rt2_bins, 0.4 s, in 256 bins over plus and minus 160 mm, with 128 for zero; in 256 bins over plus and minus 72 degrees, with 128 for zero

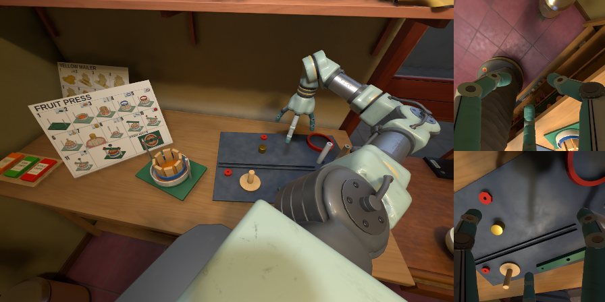R 231 -653 152, 1 1 -100, -96 28 -1, 142, tips 0 -82 147, 71 41 147, -71 41 147. L 472 294 219, 0 0 -100, 98 18 0, 60, tips 0 38 147, 33 -19 147, -33 -19 146. Base. Head -49 46. Camera 76 -63 586, 45 -52 -72, -76 -65 0

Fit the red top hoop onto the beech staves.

0 90 62 111 128 128 128 0 128 128 128 128 128 128 128 128 128 128 128 128 128 128 128 147 128 128 128 128 128 128 128 128 128 128 128 128 128 128
